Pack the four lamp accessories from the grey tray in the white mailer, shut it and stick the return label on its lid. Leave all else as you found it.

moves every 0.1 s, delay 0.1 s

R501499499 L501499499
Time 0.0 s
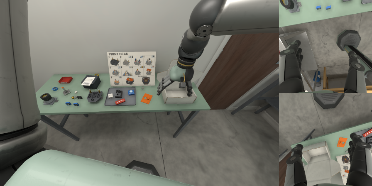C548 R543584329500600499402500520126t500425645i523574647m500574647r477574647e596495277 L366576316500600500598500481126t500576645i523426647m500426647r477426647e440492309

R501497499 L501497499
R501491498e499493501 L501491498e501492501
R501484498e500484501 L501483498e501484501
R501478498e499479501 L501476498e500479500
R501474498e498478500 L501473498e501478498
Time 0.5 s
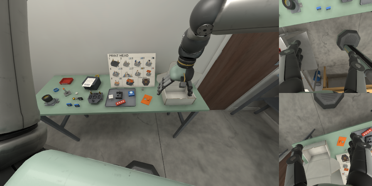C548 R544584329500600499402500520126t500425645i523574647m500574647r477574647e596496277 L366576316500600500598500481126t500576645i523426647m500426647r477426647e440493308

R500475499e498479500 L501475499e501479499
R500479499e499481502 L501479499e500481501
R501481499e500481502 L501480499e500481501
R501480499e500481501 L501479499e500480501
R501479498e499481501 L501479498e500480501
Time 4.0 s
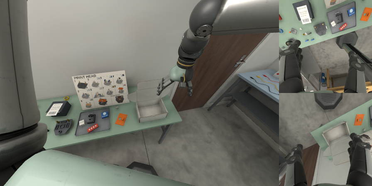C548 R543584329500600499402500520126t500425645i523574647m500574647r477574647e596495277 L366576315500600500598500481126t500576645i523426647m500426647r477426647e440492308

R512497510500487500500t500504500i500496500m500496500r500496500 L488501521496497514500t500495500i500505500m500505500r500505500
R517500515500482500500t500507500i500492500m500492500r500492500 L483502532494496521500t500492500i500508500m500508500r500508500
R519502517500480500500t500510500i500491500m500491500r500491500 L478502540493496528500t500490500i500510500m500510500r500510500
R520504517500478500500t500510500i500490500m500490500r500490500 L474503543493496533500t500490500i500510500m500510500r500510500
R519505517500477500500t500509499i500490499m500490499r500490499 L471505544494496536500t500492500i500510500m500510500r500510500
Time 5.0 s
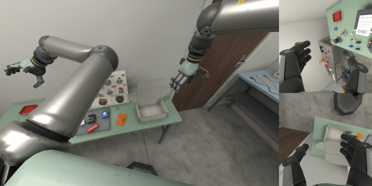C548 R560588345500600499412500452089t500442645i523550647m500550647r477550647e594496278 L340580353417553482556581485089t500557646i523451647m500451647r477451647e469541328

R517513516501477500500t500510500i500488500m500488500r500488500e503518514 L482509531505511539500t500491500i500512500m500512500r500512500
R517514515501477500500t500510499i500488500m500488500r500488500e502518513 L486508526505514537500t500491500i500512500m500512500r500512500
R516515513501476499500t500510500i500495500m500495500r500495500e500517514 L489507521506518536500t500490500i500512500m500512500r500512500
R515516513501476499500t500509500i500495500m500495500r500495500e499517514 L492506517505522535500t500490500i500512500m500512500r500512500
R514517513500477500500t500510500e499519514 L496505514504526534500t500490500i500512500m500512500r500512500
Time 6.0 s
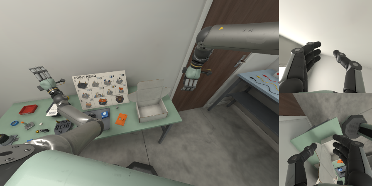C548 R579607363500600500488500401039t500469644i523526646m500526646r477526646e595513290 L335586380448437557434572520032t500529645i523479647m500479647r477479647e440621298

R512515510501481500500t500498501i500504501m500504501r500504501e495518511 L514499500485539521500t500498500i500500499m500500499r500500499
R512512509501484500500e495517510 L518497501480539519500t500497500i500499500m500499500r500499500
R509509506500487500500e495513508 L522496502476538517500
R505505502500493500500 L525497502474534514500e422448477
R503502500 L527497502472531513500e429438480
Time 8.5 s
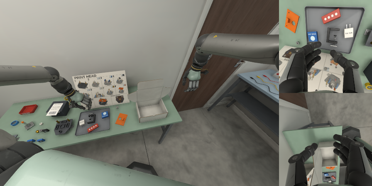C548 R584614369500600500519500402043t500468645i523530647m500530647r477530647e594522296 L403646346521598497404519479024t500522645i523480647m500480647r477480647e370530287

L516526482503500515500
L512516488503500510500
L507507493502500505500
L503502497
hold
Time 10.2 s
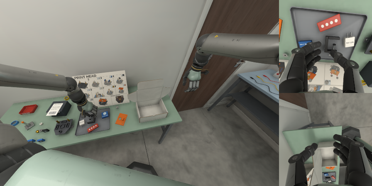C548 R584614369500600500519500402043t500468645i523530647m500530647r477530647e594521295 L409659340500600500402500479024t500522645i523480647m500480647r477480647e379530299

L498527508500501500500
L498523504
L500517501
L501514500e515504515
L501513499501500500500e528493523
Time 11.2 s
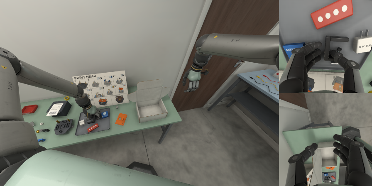C547 R584615369500600500519500402043t500468645i523530647m500530647r477530647e594522296 L407674344499600500402499480024t500523645i523481646m500481646r477481646e390535314

L499501498t500495500i500503500m500504500r500504500
L499500499i500504500r500505500
Lt500495500i500504500m500505500r500505500
Lt500495500i500504500m500504500r500505500
L501500498i500504500m500504500r500505500
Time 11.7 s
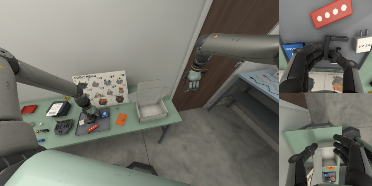C548 R584615369500600500519500402043t500468645i523530647m500530647r477530647e594521295 L407674343500600500402500480017t500519645i523484646m500485646r477485646e391534312

Lt500495500i500504500m500504500r500505500
Lt500495500i500504500m500504500r500505500
Lt500500501i500504500m500504500r500505500
Lt500499500i500499500m500501500r500501500
Lt500493497i500502499m500502499r500503498
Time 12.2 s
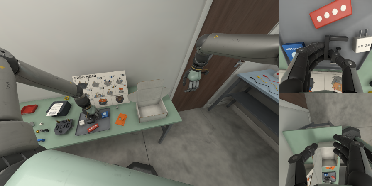C548 R584614369500600500519500402043t500468645i523530647m500530647r477530647e594521295 L407674343500600500402500480009t500516645i523489647m500489647r477490647e391534312

L501499498t500487495i500505498m500504498r500505498
L501489498t500484493i500507497m500507497r500507497
L501476498501500499500i500507497
L503464494504500496500i500508497m500508497r500508497e485475478
L505461488508500493500
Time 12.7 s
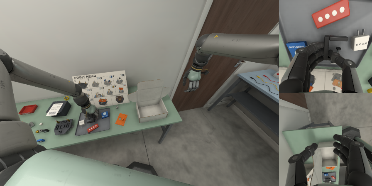C548 R584615368500600500519500402043t500468645i523530647m500530647r477530647e595521295 L407671343500600500402500480007t500514645i523489646m500489646r477490647e389530309

L508471482513500488500
L512483478516500484500e462498448
L516490476518501482500e475497458
L519490476519501482500e482499466
L528489476518500483500e485506474
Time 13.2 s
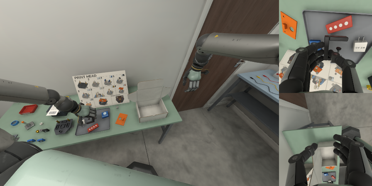C548 R585614369500600500519500402043t500468645i523530647m500530647r477530647e595521296 L414656335525593525406530484007t500514645i523489646m500490646r477491647e371523285

R502500499 L539488478515500485500e488513483
L546489486507500493500e495514498
L549490496498500502500e499514508
L545492501494500506500e499518510
L535493503494500506500e504515517
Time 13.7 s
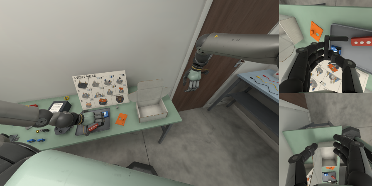C547 R585614369500600500519500402043t500468645i523530647m500530647r477530647e595521296 L433651327542580542413549492007t500514645i523489646m500490646r477491647e367529279

L528493503494500506500e517500533
L527493502494500506500e532486547
L532494503494500505500e543480553
L541493505493501507500e554484557
L548492506491501509500e562490556
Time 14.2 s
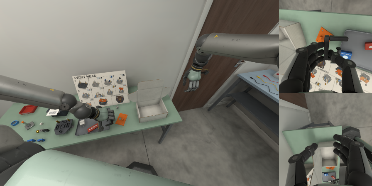C548 R585614369500600500519500402043t500468645i523530647m500530647r477530647e595521295 L452648328530590531408536486007t500514645i523489646m500490646r477491647e378527297

L554492508490500509500e569493551
L559493511490499509500e578493545
L554494512491500508500e562507533
L532495507495500504500e528513516
L510497502e507508505
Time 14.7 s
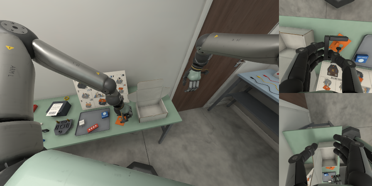C548 R584614368500600500519500402043t500468645i523530647m500530647r477530647e594521295 L479646333513598514403516482007t500514645i523489646m500490646r477491647e413524322

Le500503501
hold
hold
hold
hold
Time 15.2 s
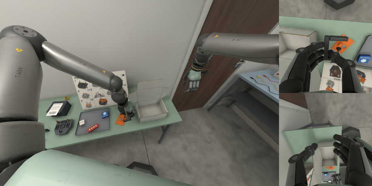C548 R584614368500600500519500402043t500468645i523530647m500530647r477530647e595521295 L482645334513598513403515482007t500514645i523489646m500490646r477491647e415527324

L489500496501500495500
L475500491502500489500
L463501487503500484500e428511462
L456502485504501481500e423511446
L456503485504501480500e425518434
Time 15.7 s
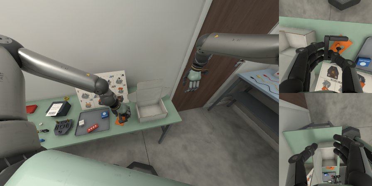C548 R584614368500600500519500402043t500468645i523530647m500530647r477530647e594521295 L473646331527595515406529482007t500514645i523489646m500490646r477491647e394530314

L460503486504500481500e434526427
L470502488503500485500e452527435
L480501490502500490500e472521453
L489501494501500495500e487513474
L496500497500500498500e496504491
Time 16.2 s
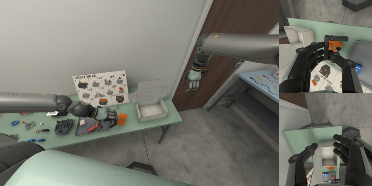C548 R585614369500600500519500402043t500468645i523530647m500530647r477530647e595521296 L456647325555581520420558485007t500514645i523489646m500490646r477491647e364542280

L499500498
hold
hold
hold
L499498498
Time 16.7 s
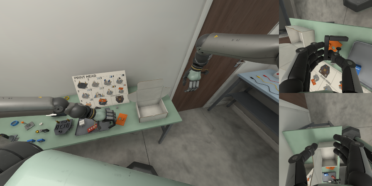C548 R584614369500600500519500402043t500468645i523530647m500530647r477530647e594521295 L455647325557580520421560485007t500514645i523489646m500490646r477491647e363543277

L498498499500499501500
L497499500500498501500
L496499500499497501500e498505496
L494500500499496501500e497508493
L494500500499496501500e497509493
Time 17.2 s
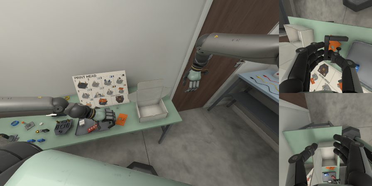C548 R585614369500600500519500402043t500468645i523530647m500530647r477530647e594521295 L454648325556580521421559483007t500514645i523489646m500490646r477491647e362544276

L495500500499496501500e496512491
L495500500499496502500e496516490
L496501499499496502500e497517491
L497500499499497501500e496517492
L498500498499497501500e498517493
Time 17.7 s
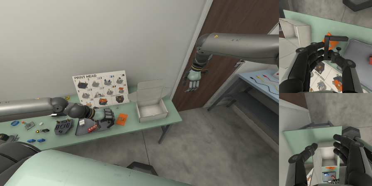C548 R585614369500600500519500402043t500468645i523530647m500530647r477530647e594521295 L451649327552582523421557476007t500514645i523489646m500490646r477491647e360550272

L499501498499496501500e499518494
Re497503502 L501502498498496502500e499519495
L502501498498497502500
L504501499498497502500
L506503498498497502500
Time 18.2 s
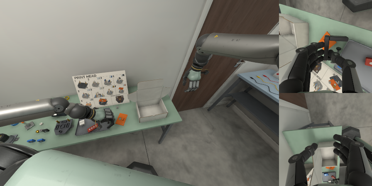C548 R585614369500600500519500402043t500468645i523530647m500530647r477530647e594521296 L451650327549584525422554469007t500514645i523489646m500490646r477491647e360558269

L507503498498497502500e504523503
L510502498498497502500e505520507
L512502498498498502500e506521509
L514502498498498502500e508521512
L516502498498499502500e510521515
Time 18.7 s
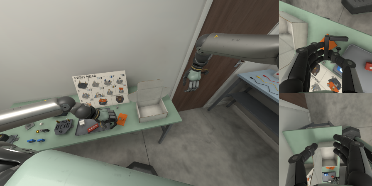C548 R585614369500600500519500402043t500468645i523530647m500530647r477530647e594522295 L455652326544586523422550463007t500514645i523489646m500490646r477491647e362569271

L518501498497500502500t500486494r500509496e512521518
L519501497497500502500e514518521
L521501497497501502500e515514524
L522500497497502502500e516513525
L522499497498502502500e518510526
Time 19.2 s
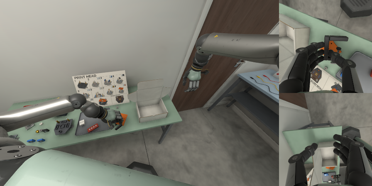C548 R584614369500600500519500402043t500468645i523530647m500530647r477530647e594521295 L465654325541589519420545460007t500515645i523489646m500490646r477491647e369578281

L522499497497503502500e519506528
L522499497497504502500e520502529
L521498497497504502500e520498529
L519498497497504503500e520495529
L517498497498505503500e520491528
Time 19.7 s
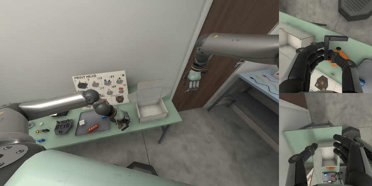C548 R584614369500600500519500402043t500468645i523530647m500530647r477530647e594521295 L477654324539592512416540463007t500515645i523489646m500490646r477491647e378580296

L516497498498506502500e518489525
L512497499497505502500e517487522
L509497500497505503500e516485521
L506497501498505503500e514481519
L503497503498505502500e511481515
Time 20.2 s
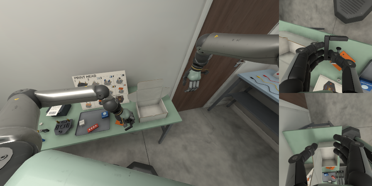C548 R584614369500600500519500402043t500468645i523530647m500530647r477530647e594521295 L483653324534594503411534470007t500515645i523489646m500490646r477491647e387573308

L499496505498504502500e508482511
L497496505498504502500e507484509
L495496506498503502500e506482508
L493496507498502502500e504483506
L493495508499502502500e504485505
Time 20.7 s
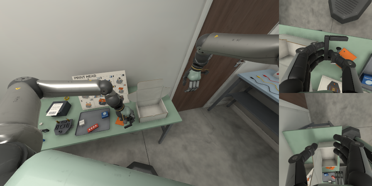C548 R584614368500600500519500402043t500468645i523530647m500530647r477530647e594521295 L483652327530595497407529476007t500515645i523489646m500490646r477491647e391563314

L493496507499502502500e503486504
L493496506e501488502
L494496505499501501500e502491502
L495496503e502493502
L496497502e502495502
